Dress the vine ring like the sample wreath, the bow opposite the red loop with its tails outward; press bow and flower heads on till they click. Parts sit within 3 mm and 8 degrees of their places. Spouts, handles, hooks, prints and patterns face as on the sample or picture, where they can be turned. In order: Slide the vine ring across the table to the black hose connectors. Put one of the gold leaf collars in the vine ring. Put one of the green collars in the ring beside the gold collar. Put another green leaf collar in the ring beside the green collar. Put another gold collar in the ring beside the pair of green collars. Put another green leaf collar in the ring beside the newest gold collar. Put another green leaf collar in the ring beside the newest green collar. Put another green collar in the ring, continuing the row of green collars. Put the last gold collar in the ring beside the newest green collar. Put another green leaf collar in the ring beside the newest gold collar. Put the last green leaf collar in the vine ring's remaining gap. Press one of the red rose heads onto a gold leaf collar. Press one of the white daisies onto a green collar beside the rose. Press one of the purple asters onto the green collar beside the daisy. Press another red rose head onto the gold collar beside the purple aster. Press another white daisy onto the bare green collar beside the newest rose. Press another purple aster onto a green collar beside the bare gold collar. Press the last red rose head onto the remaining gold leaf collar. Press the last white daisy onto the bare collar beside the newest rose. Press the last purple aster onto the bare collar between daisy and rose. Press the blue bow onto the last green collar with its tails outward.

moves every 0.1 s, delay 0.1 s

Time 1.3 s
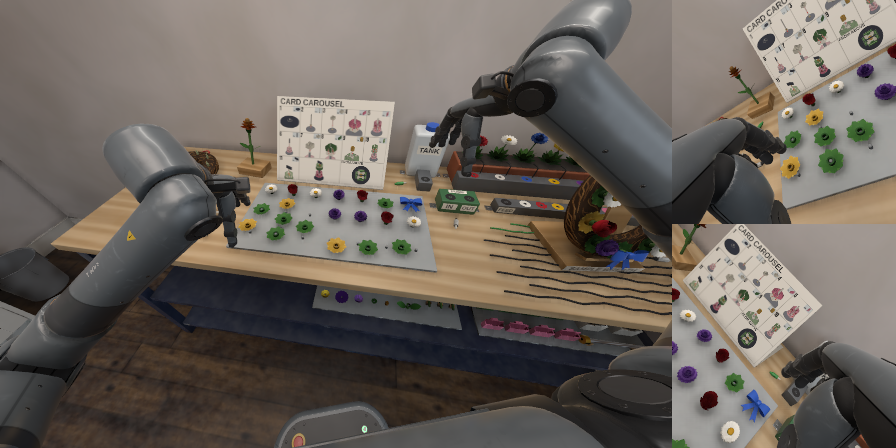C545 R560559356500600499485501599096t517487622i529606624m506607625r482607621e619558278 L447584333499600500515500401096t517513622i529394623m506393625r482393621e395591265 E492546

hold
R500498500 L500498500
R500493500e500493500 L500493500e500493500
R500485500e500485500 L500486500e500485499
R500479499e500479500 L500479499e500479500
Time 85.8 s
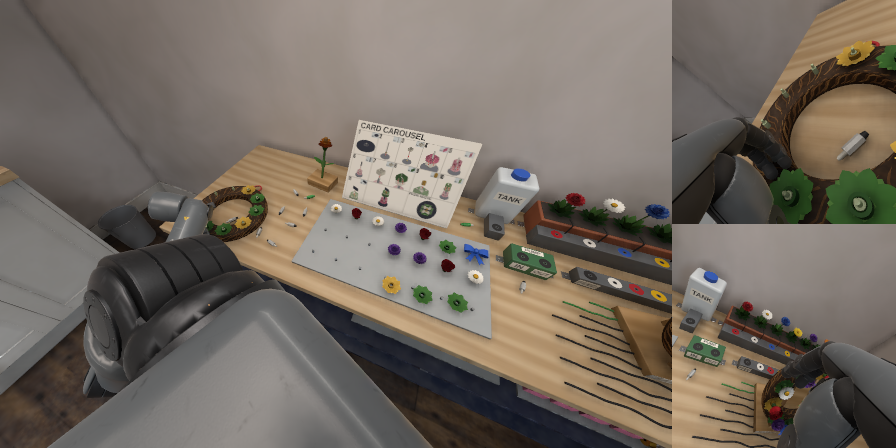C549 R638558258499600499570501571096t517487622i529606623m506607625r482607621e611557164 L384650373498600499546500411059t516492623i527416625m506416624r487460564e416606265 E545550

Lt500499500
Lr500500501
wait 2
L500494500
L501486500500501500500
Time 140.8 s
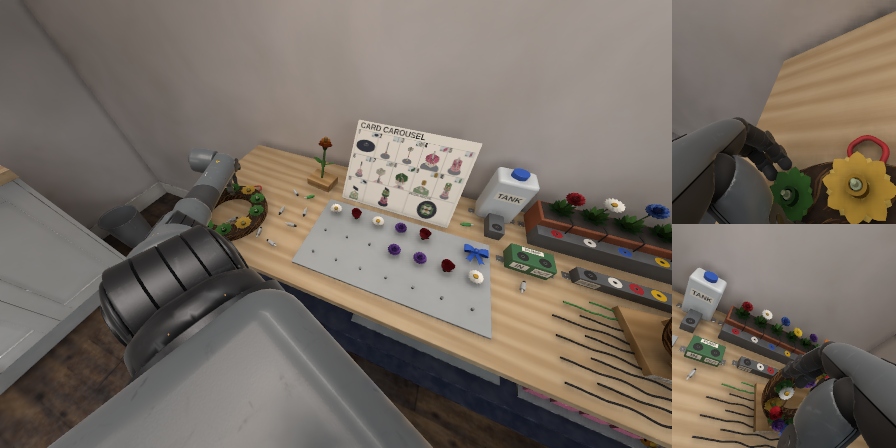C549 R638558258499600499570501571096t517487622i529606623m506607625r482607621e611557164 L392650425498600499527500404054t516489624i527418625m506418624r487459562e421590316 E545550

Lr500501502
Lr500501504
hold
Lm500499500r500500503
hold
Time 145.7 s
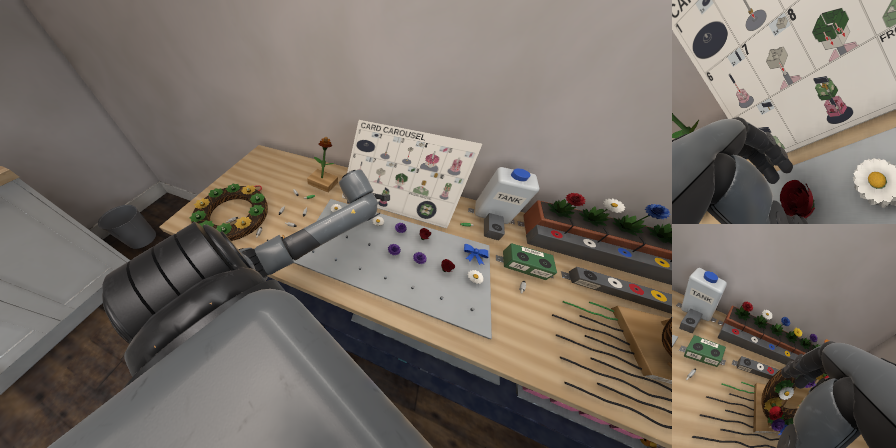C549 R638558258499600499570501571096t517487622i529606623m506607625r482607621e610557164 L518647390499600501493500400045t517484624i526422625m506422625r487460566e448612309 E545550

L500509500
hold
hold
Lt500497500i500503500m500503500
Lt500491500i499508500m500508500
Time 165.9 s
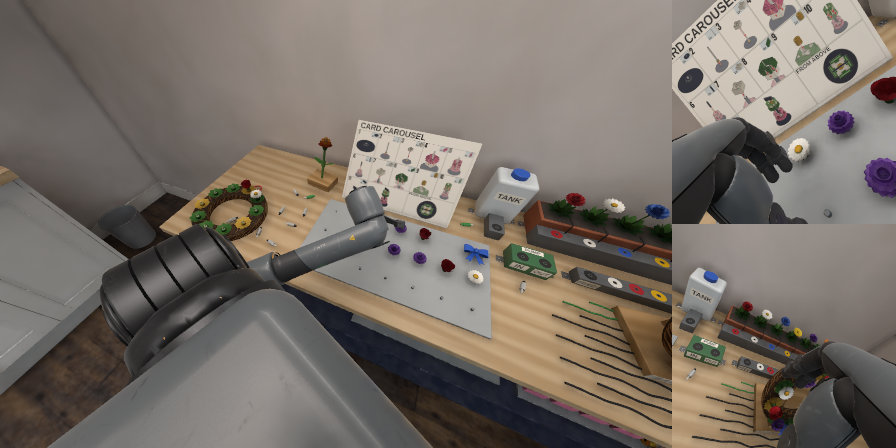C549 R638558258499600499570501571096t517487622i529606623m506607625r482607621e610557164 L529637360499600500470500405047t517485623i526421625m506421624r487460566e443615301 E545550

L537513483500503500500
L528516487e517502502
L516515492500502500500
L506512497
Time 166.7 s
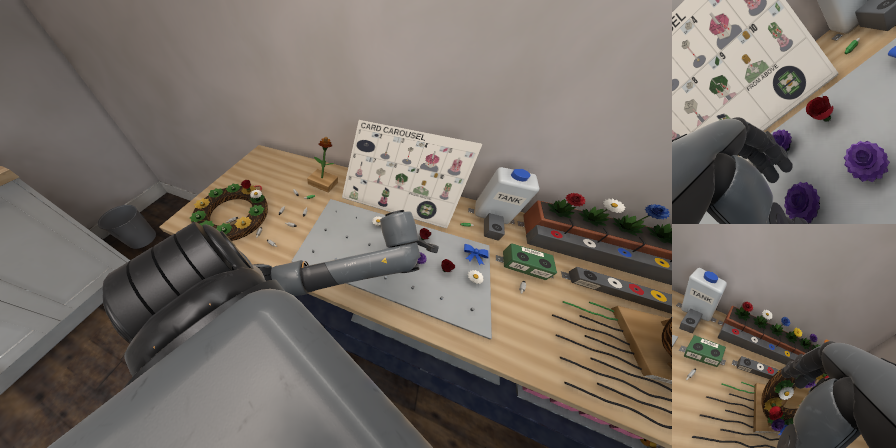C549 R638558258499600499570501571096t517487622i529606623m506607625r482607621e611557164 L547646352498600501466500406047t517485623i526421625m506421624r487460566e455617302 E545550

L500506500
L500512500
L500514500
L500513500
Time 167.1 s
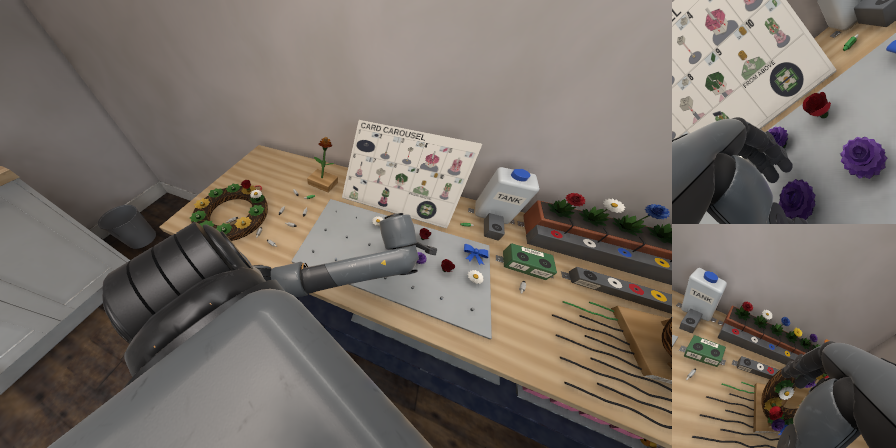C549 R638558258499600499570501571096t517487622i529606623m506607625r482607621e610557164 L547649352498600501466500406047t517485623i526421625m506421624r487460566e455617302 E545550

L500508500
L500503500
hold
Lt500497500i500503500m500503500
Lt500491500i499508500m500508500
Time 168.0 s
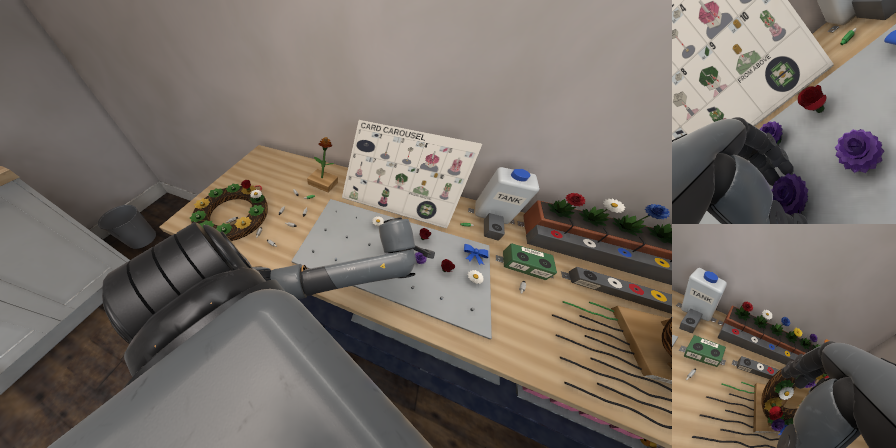C549 R638558258499600499570501571096t517487622i529606623m506607625r482607621e610557164 L547652352498600501465500406038t517480624i526425625m506425625r487460566e454618301 E545550

Lt501486497r500500497
Lt501486497i499508499m500508498r500500497
Lt501486497
Lr500500497
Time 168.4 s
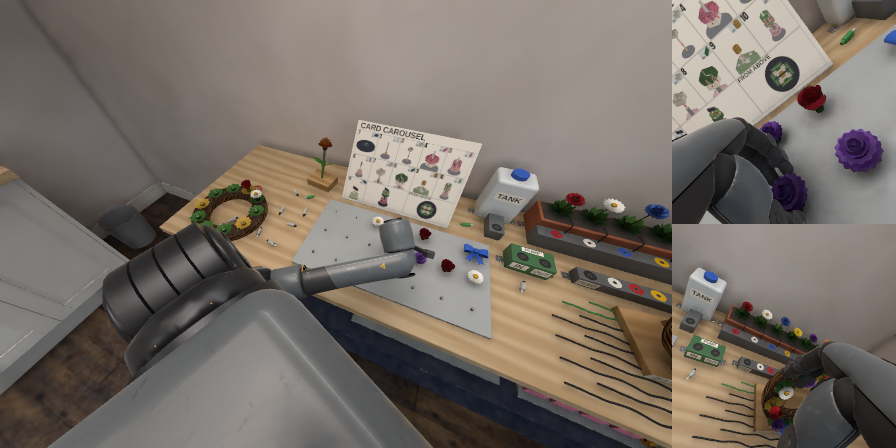C549 R638558258499600499570501571096t517487622i529606623m506607625r482607621e610557164 L547652352498600501465500406036t517478623i526426625m506426624r487460562e454618301 E545550

hold
L500499500r500499497
L500494500
L499486500
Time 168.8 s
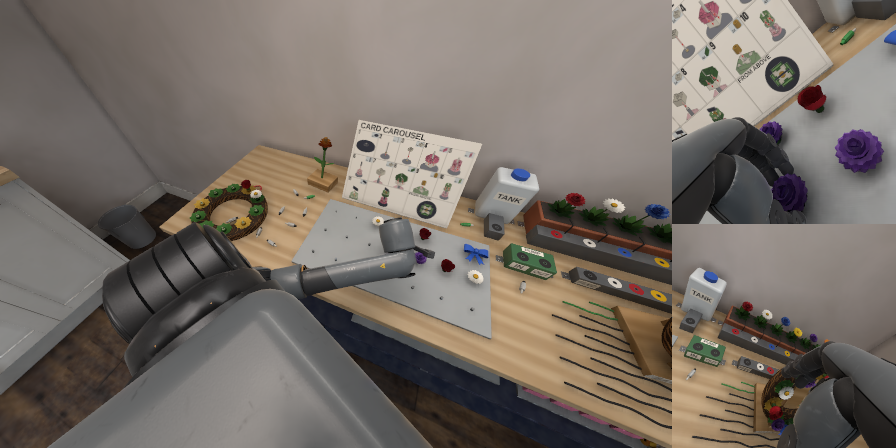C549 R638558258499600499570501571096t517487622i529606623m506607625r482607621e610557164 L547652352498600501465500406035t517479623i526427625m506426624r487459558e454618301 E545550

L498476500r500499499
L496467501
L489460504500501500500
L481456506e493494511
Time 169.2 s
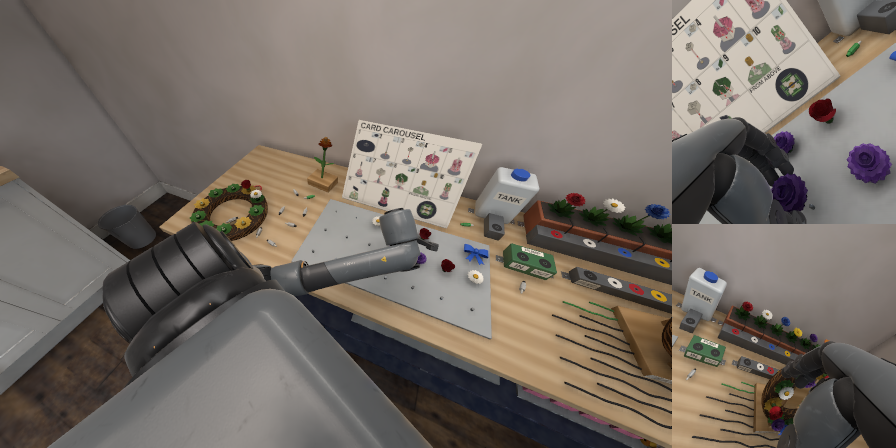C549 R638558258499600499570501571096t517487622i529606623m506607625r482607621e610557164 L546642352499600501466501406035t516479623i526427625m506426624r487458557e455617302 E545550

L471459509499501500500
L463466512
L457476515500501500500
L453484517
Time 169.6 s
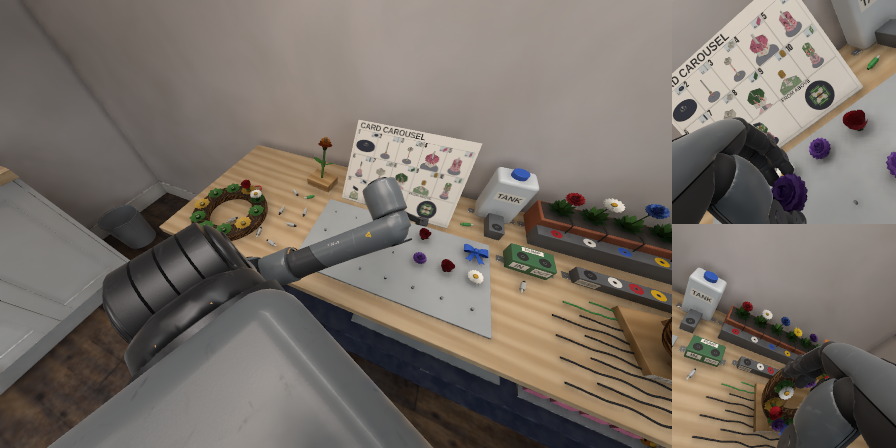C549 R638558258499600499570501571096t517487622i529606623m506607625r482607621e610557164 L532624357499600500464500407035t516478623i526427625m506426624r487458557e446614305 E545550

L450491517500501501500
L450496517500501501500
L450499518
L450500518500501500500
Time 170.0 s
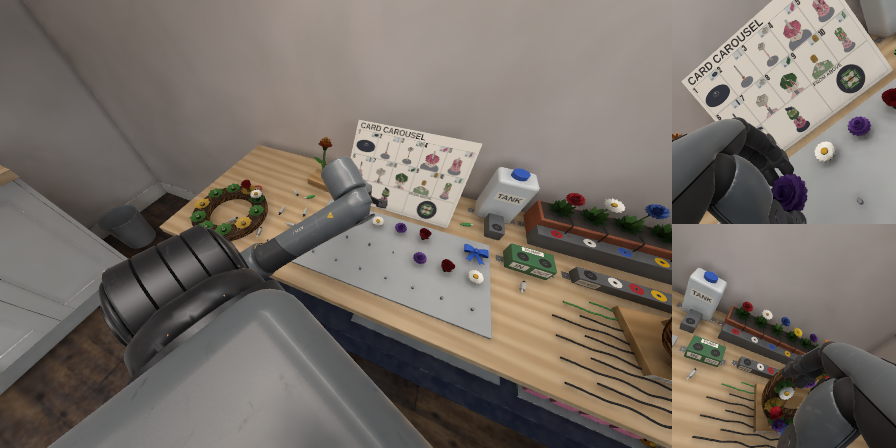C549 R638558258499600499570501571096t517487622i529606623m506607625r482607621e611557164 L511620364499600500463500407035t516478623i526427625m506426624r487458557e432611298 E545550

L449500517e471489481
L449500517
L450500518501501501500
L450500518
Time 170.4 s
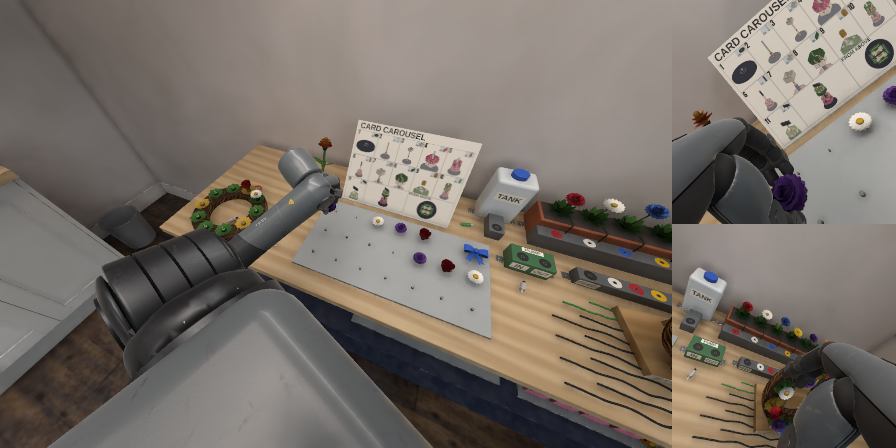C549 R638558258499600499570501571096t517487622i529606623m506607625r482607621e611557164 L489620372499600500461500408035t516478623i526427625m506426624r487458557e421607290 E545550

L450500518500501500500
L450501517500501500500
L450500517
L450500517
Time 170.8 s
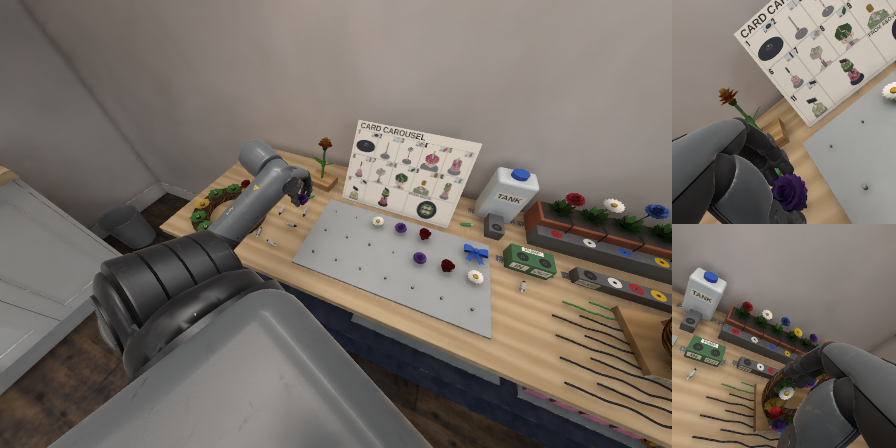C549 R638558258499600499570501571096t517487622i529606623m506607625r482607621e610557164 L469620378499600500460499408035t516478623i526427625m506426624r487458557e416604285 E545550

L450500518500501501500
L450501518
L450505518500501500500
L451510517
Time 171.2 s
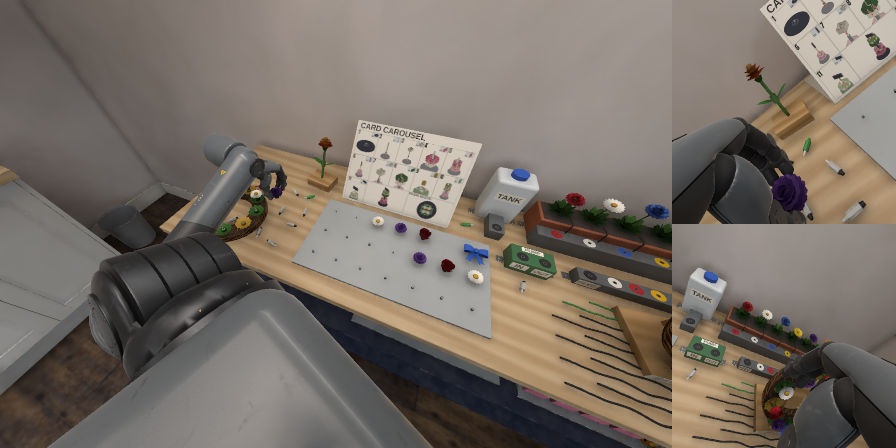C549 R638558258499600499570501571096t517487622i529606623m506607625r482607621e610557164 L444621387498600500458499409035t516478623i526427625m506426624r487458557e411600284 E545550

L454517516
L459524515501500501500
L471528510
L482529506500501500500
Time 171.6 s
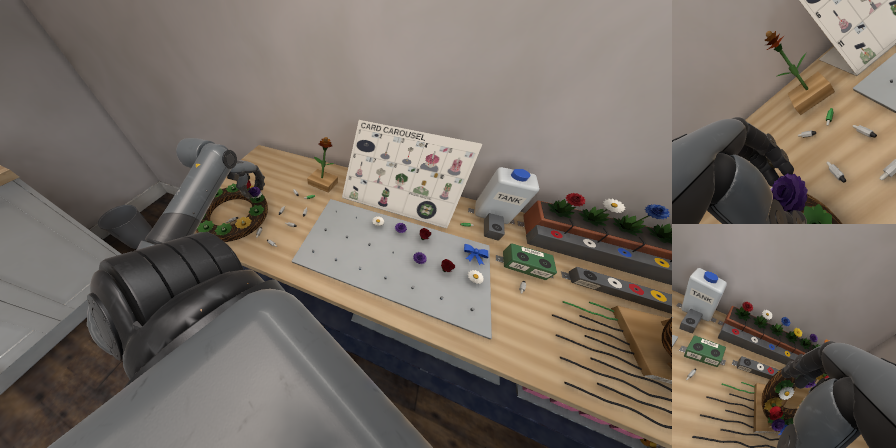C549 R638558258499600499570501571096t517487622i529606623m506607625r482607621e611557164 L427628393498600500458499409035t516478623i526427625m506426624r487458557e410598285 E545550

L491524503
L497517501
L500509500
hold
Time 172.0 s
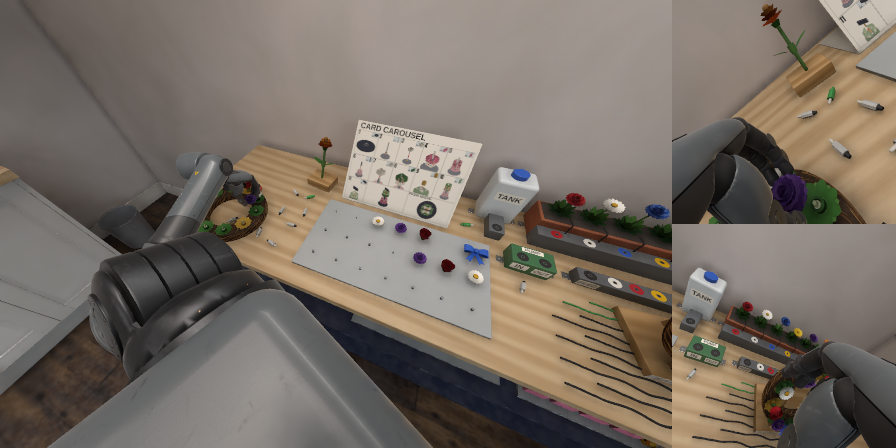C549 R638558258499600499570501571096t517487622i529606623m506607625r482607621e611557164 L422639394498600499457499410035t516478623i526427625m506426624r487458557e412600286 E545550

hold
L503503497500499500500
L505507495500498499500
L505509496500498499500
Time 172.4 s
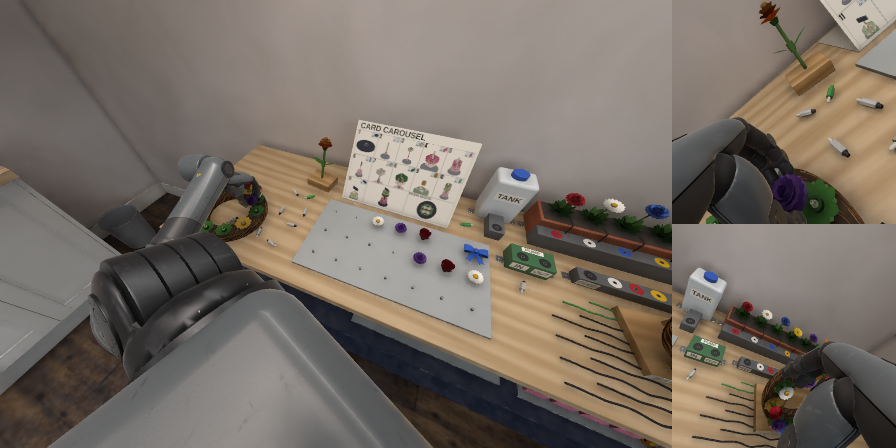C549 R638558258499600499570501571096t517487622i529606623m506607625r482607621e611557164 L423640393498600500458499409035t516478623i526427625m506426624r487458557e412601284 E545550

L503508498
L501507500
L500506500
hold
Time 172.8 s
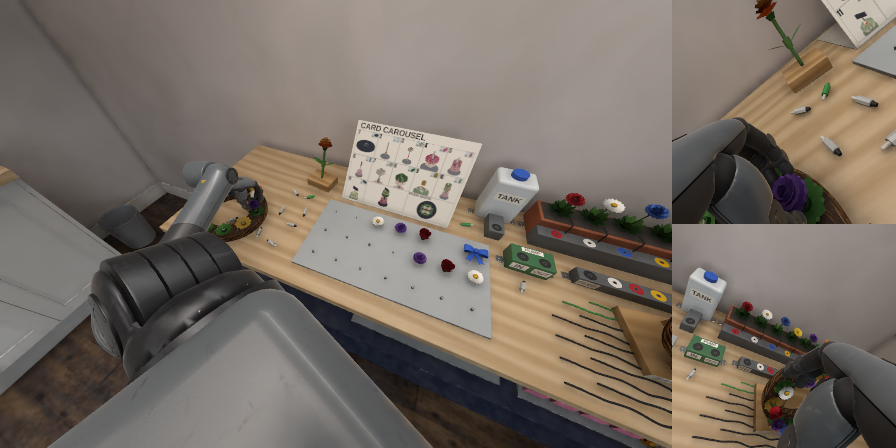C549 R638558258499600499570501571096t517487622i529606623m506607625r482607621e610557164 L424643393499600500459499409035t516478623i526427625m506426624r487458557e413602284 E545550

hold
L500501500
hold
Lt503482496i499509498m500509498
L500503500t504472492i499514497m500513497
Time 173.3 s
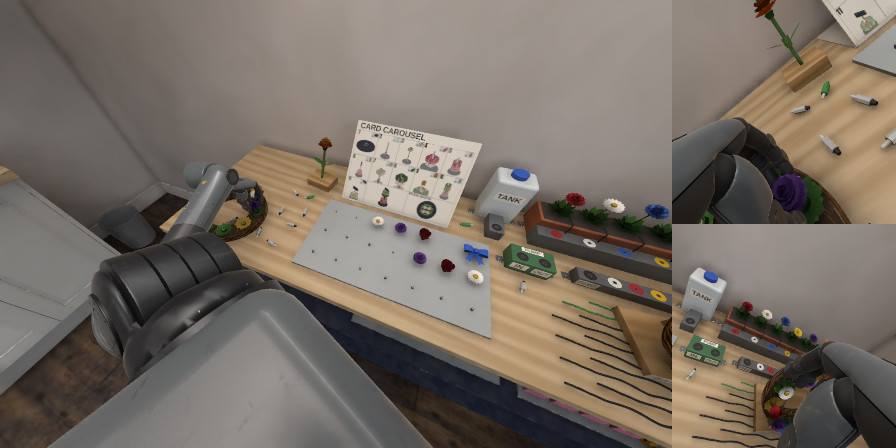C549 R638558258499600499570501571096t517487622i529606623m506607625r482607621e610557164 L424643393499600500459499409035t516478623i526427625m506426624r487458557e413602284 E545550

L499504500t504469490i499516496m500515496
L500506500t504469490i499516496m500515496
L500508500t504469490i499517496m500516495r500499499
L500509500
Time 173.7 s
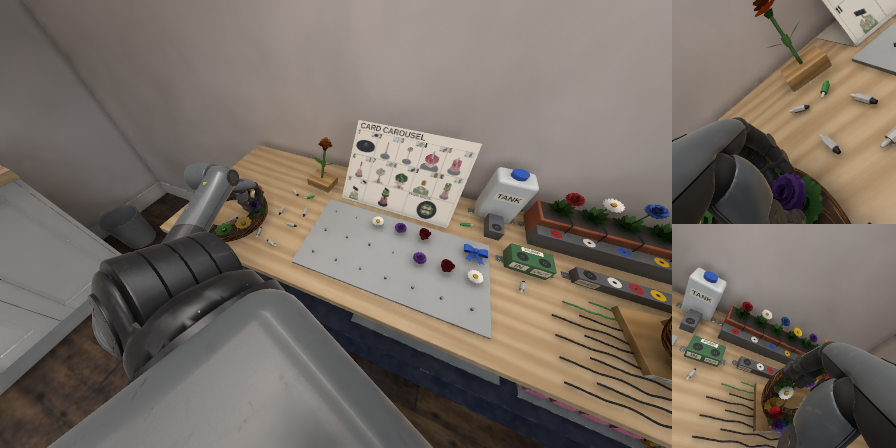C549 R638558258499600499570501571096t517487622i529606623m506607625r482607621e610557165 L424644393499600500459499409034t517477623i526427624m506427624r487458557e413602284 E545550

L500509500
Lt504470491i499515497m500515496
hold
Lt503472491m500514496
hold
Lt503473492i499514497m500513497
L500505500
L500502500
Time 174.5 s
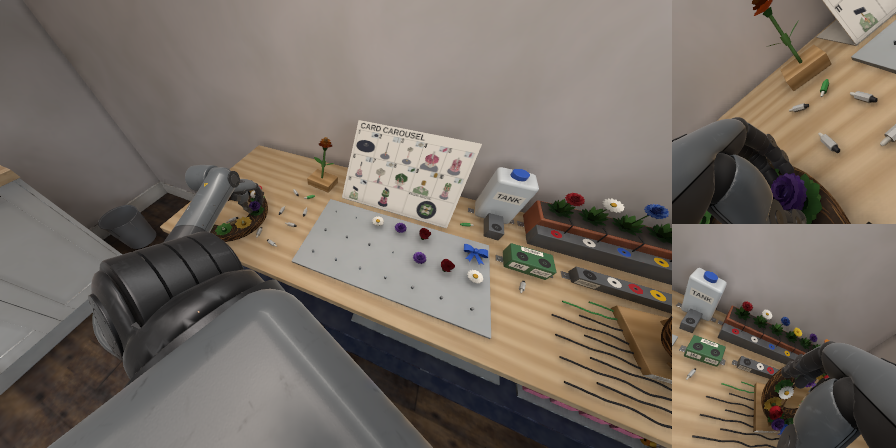C549 R638558258499600499570501571096t517487622i529606623m506607625r482607621e610557165 L424645393499600501459500409034t517478623i526427624m506427624r486457556e413602284 E545550

L500501500t503474492
L500500500t502480495i499510498m500510497
Lt501493499i500504499m500503499
L500500500t500501500i500499500m500499500
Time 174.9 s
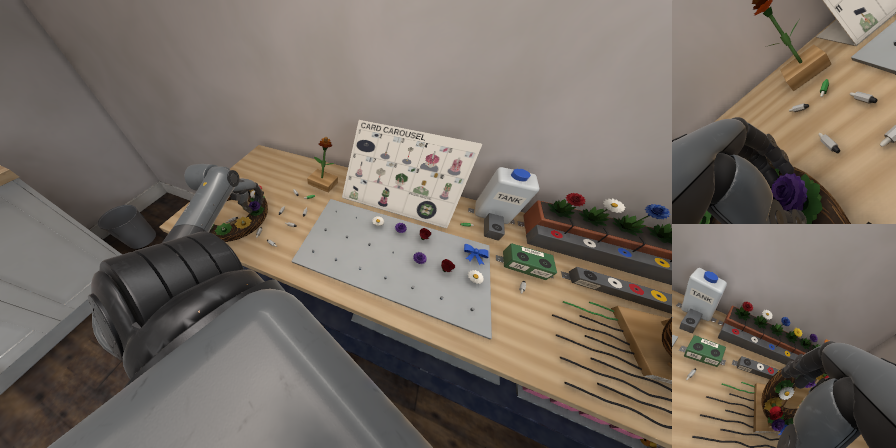C549 R638558258499600499570501571096t517487622i529606623m506607625r482607621e610557164 L424645393499600500459499409038t516480623i526426625m506425625r486457556e413602284 E545550

Lt500501500i500499500m500499500
Lt500501500i500498500m500499500
Lt500502500i500498500m500498500
Lt500505500i500496500m500496500r500501502
Li500497500r500501505
L500498500i500499500m500499500r500501505
L500493500r500501505
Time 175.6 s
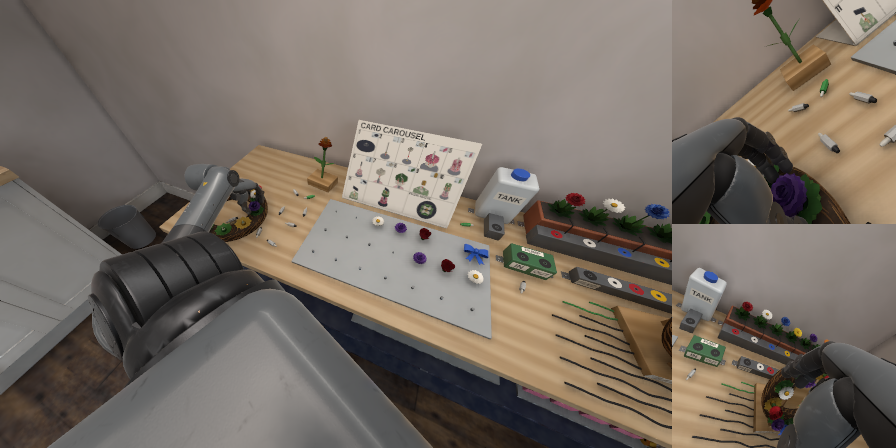C549 R638558258499600499570501571096t517487622i529606623m506607625r482607621e611557164 L424645393499600500459499409046t516484623i526422625m506421625r487458560e413602284 E545550

L500487500t501500500r500501505
L500477499r500501504
L505470498r500501503
L521473496500499500500
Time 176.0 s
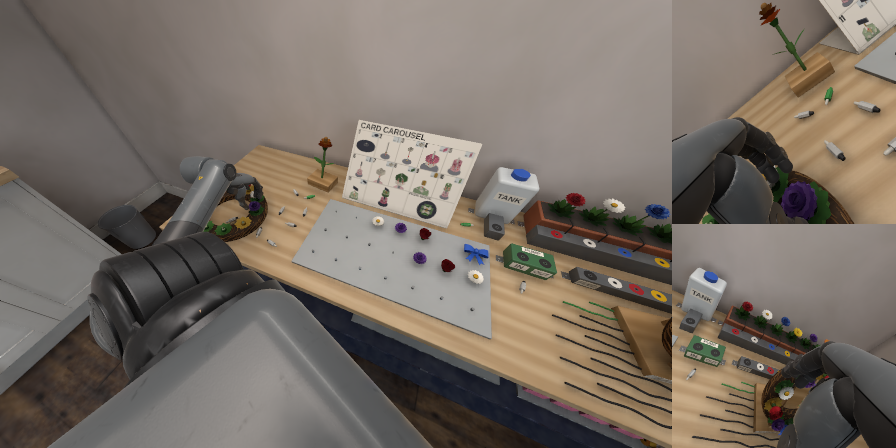C549 R638558258499600499570501571096t517487622i529606623m506607625r482607621e611557164 L425636393499600500459499409046t517485623i526422625m506422625r487459566e411600284 E545550

L539480493
L549489491500499500500
L553494490499499500500t500499500m500501500
L553497491
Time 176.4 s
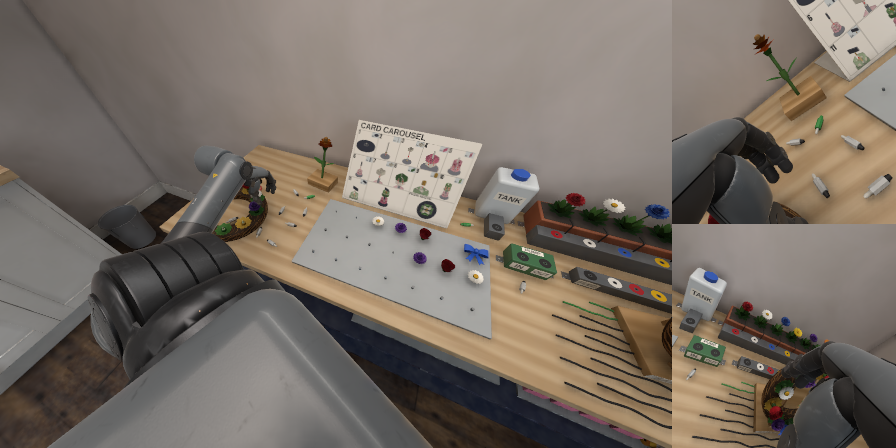C549 R638558258499600499570501571096t517487622i529606623m506607625r482607621e610557164 L441630390499600500460499408046t517485623i526422625m506422625r487460566e413602284 E545550

L553499491500499500500
L553500490
L552500490500499499500
L552500491500498499500
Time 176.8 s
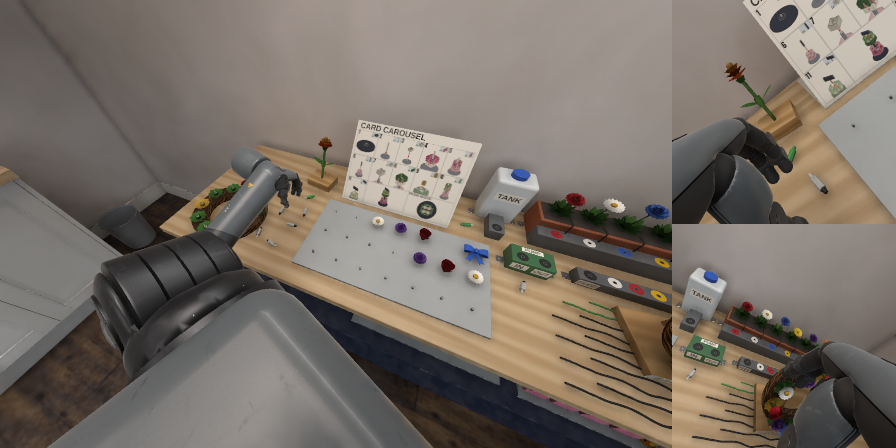C549 R638558258499600499570501571096t517487622i529606623m506607625r482607621e611557164 L464629386499600500462500408045t517484623i526422625m506423625r487460566e418606286 E545550

L552500491
L552500491500499500500
L552500491500499500500
L552500490500498500500
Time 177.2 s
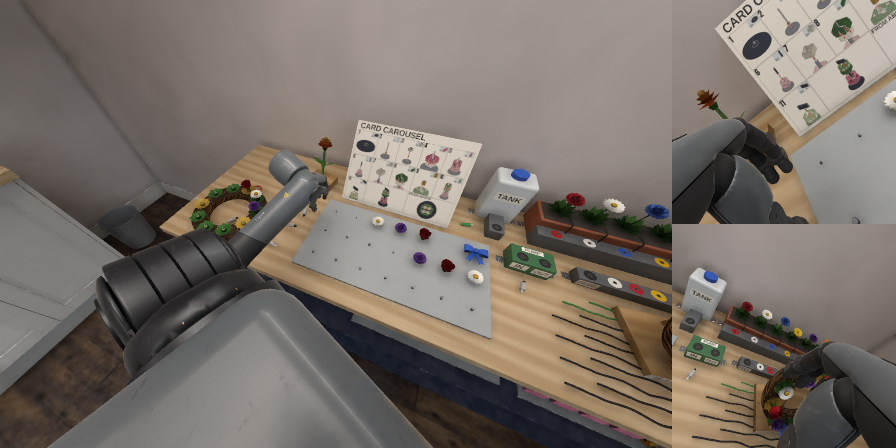C549 R638558258499600499570501571096t517487622i529606623m506607625r482607621e611557164 L487629382499600500464500407045t517484623i526422625m506423625r487460566e426610291 E545550

L552500490
L552500491499499500500
L552500491499499500500
L552500490500499500500
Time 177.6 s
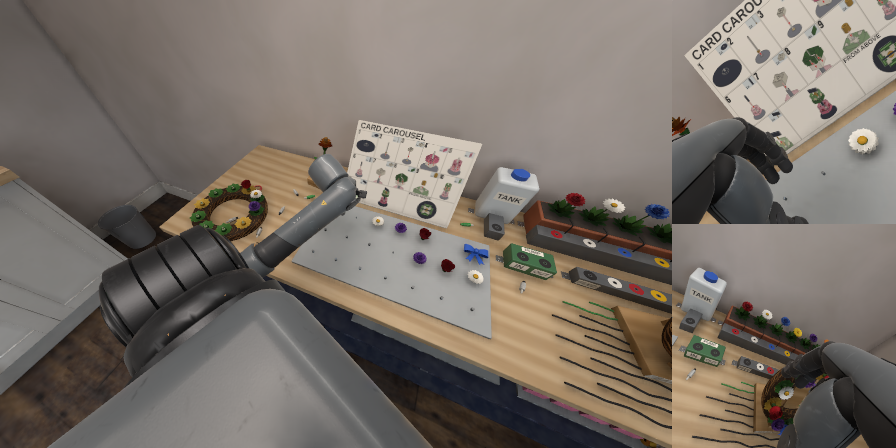C549 R638558258499600499570501571096t517487622i529606623m506607625r482607621e610557164 L510629378499600500466500406045t517484623i526422625m506423625r487460566e438614299 E545550

L552500490500498500500
L553500490
L552500491500499499500
L552500491500499499500
